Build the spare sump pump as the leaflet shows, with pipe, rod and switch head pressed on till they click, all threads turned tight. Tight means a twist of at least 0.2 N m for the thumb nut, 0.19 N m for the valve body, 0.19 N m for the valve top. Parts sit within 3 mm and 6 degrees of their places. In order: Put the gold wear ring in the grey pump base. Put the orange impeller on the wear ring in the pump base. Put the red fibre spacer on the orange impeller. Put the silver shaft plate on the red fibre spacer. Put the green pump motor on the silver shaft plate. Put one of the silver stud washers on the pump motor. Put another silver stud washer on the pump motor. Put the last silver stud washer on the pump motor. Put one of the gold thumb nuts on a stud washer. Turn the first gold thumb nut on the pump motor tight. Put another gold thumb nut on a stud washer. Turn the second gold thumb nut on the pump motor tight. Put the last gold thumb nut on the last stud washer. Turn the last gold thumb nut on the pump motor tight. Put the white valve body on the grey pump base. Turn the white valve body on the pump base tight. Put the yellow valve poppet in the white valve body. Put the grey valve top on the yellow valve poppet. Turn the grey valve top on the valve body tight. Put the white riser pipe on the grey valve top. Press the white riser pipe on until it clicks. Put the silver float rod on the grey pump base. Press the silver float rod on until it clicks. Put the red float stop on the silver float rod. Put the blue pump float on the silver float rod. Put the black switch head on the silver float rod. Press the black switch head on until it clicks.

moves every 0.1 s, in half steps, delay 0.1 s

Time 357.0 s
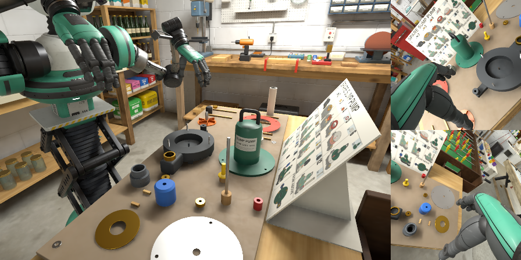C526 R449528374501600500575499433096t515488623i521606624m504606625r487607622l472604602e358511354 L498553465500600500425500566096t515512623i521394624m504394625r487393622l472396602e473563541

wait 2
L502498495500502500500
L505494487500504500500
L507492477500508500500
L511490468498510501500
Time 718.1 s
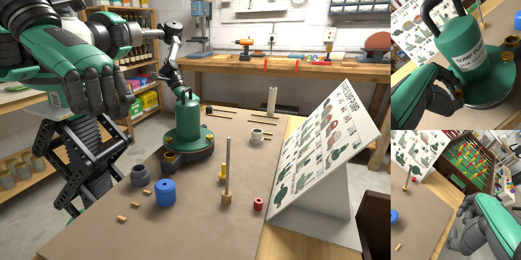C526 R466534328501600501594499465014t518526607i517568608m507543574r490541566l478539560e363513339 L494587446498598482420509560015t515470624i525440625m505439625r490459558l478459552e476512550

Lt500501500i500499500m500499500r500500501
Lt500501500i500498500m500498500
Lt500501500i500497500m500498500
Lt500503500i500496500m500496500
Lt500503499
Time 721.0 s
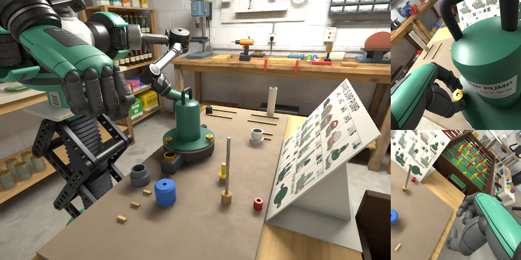C526 R467533328501600501594499465014t518526607i517568608m507543574r490541566l478539560e363513339 L494587446515598489410509458019t514473625i524440626m506439626r490460566l478461560e486523517

L498500500502478500500t504483495i499509497m500507496r500500498l501500498
L502500502500540500500t505474490i497515494m499512493r500500497e503476534
L504500501500590500500t505471489i497516494m499514493l501500497
L504498501500612500500t504470489i497516494m499514494r500500497l501500497
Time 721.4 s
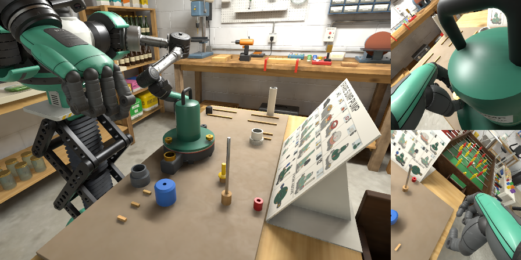C526 R466534328501600501594499465014t518526607i517568608m507543574r490541566l478539560e363514339 L494587446514598489409509459015t515471625i524441626m506440625r490460564l479461558e485520523

L504498501500618500500t502478492i498512496m500510496l500500498e471464632
L504498499500618500500t500492498i499504499m500503499r500500501l500500501
L502498500498602500500t499500500i499499500m500499500e461470593
L500498500498522500500t499501500i499498500m500498500
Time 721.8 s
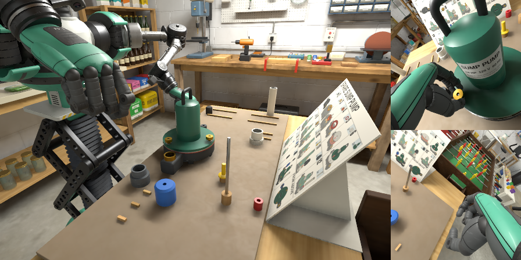C526 R466533329501600501594499465014t518526607i517568608m507543574r490541566l478539560e363513339 L494587446502599483409509541016t516471625i524441626m506440625r490460563l479461557e478513546

L498498500500436500500t499502500i499498500m500498500
L498500498500394500500t500502500i500498500m500497500e537530397
L498500498500386498500t500497499i500503499m501502500r500500502l500500502
L498498498500384498500m501504500e521538371
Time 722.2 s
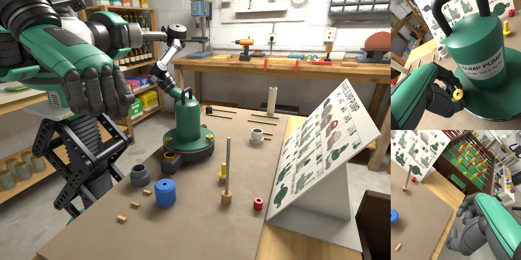C526 R466534328501600501594499465014t518526607i517568608m507543574r490541566l478539560e363513339 L494587446508598485400508498022t515474625i524438626m506437625r490460564l479461558e484519529

L496500499502392498500t500497499i500502499
L498498498502430500500t501492499i499503499m500501499
L498500498502480500500t503481495i498508497m499506496r500500498l500500498
L500500502500542500500t504474491i498513495m499510494r500500497e503474534
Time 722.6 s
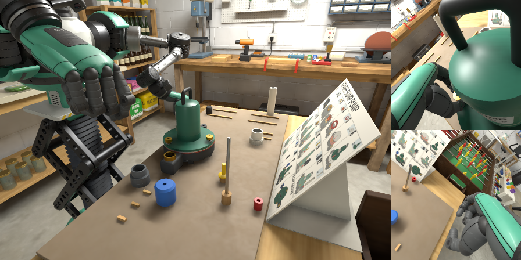C526 R467534328501600501594499465014t518526607i517568608m507543574r490541566l478539560e363513339 L494587446516598493420509440018t514472624i524439625m507438625r490460566l479461560e485525514

L503500504500590500500t504480494i498511497m499509496l501500497
L505498503500612500500t503479493i498511496m500509496r500500497l501499497
L504498501500616500500t501483495i498509497m500507497l501500498e473460629
L504498501500618500500t500494498i500503499m500502499r500500501l500500501
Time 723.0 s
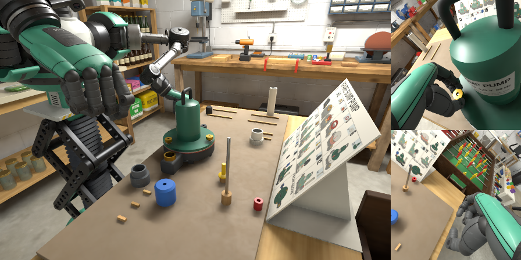C526 R466533328501600501594499465014t518526607i517568608m507543574r490541566l478539560e363513339 L494587446509598485400509501015t516470624i524440625m506440624r491460562l479460556e482516536

L504498499500602500500t499500500i500499500m500499500
L502498500498522500500t499501500i500499500m500498500
L500498500498436500500t499501500i500498500m500497500l500500501e522514446
L498500498500394498500t499501499i500498499m500497500
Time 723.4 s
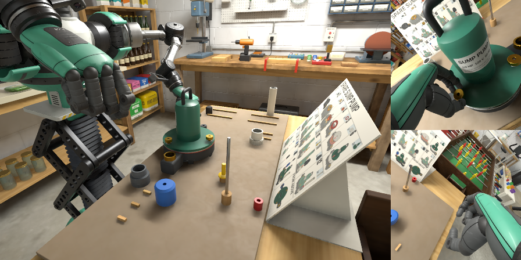C526 R466533329501600500593499465014t518526607i517568608m507543574r490541566l478539560e363513339 L494587446502599483408508539019t516472625i524438626m506438624r491460563l479461557e480515542

L498500498500386498500t500498500i499501500m501501501r499500503l500500502e533532372
L498500498500384500500t500498500i499500500m501503501
L498498498502392500500t500499500i500499500e509540383
L496498499502430500500m500505500
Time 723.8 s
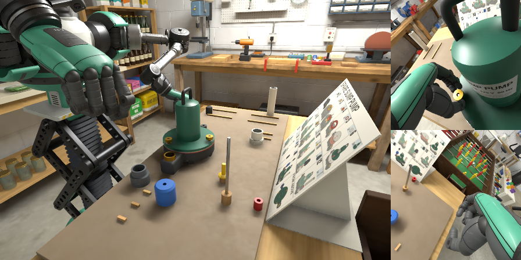C526 R466534328501600501594499465014t518526607i517568608m507543574r490541566l478539560e363513339 L494587446514598489410508457020t515474625i523438625m507438625r490460566l479461559e486523517

L498500498502480500500t501493499i500502500m500502499
L502500502502542500500t502483496i499508499m499507497r500500497l500500498
L505500503500590500500t502478493i498511497m499509495l501500497e497460587
L505500503500612500500t502478493m499510496
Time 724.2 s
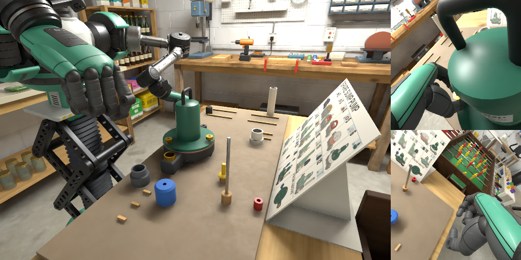C526 R466534328501600501594499465014t518526607i517568608m507543574r490541566l478539560e363513339 L494587446514598490409509460017t515472624i524439625m506440625r490460565l478461558e485521523

L504500501500616500500t502475491i498510496m500510495r500500497l501499498e473460629
L504498499500618502500t501473490i498511496m500510495l501500498
L504498499498610500500t501472490i498512496m500511495r500500497l500500498
L502496500496570499500i498513495r500500497l500500498
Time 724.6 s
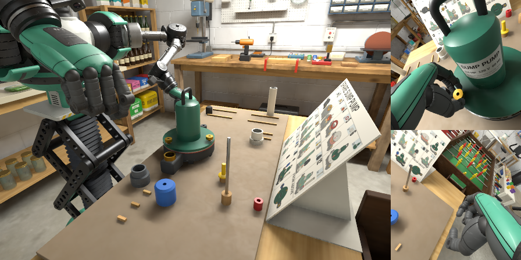C526 R466534329501600501594499465014t518526607i517568608m507543574r490541566l478539560e363513339 L494587446503599484406508533016t516471624i523439625m506441624r490460562l479460556e480515542

Lt500473490l500500498
Lr500499497l500499498
Lt499480494i499509497m500508497l500499498
Lt499485495i499507497m500506497l500500499
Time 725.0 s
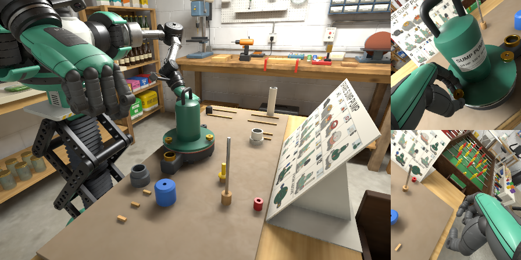C526 R466534328501600501594499465014t518526607i517568608m507543574r490541566l478539560e363513339 L494587446498598483420509560016t515470624i523439625m506440625r490460558l478460553e476514550

Lt500495499i500502499m500502499r500500501l500501500
Lt501500500i500499500m500500499l500501501
Lt501501500m500499500r500501501
Lt500501500i499498500m500498500
Lt500501499i499497500m500498500
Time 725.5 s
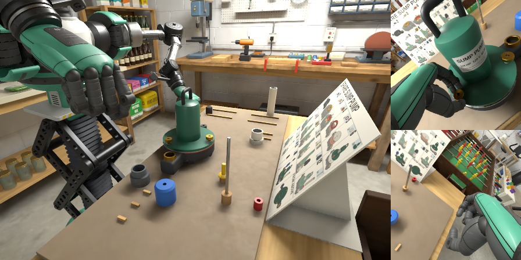C526 R466534328501600501594499465014t518526607i517568608m507543574r490541566l478539560e363513339 L494587446498598482420509560021t516474625i524437625m506438625r490460559l478460553e476514550

Lt500502499i500496500m500496500
Lt500502499m500497500
L500500500500494500500i500499500e503494495
L498502502502454502500t500499500m500498500r500500503l501500502e519502463
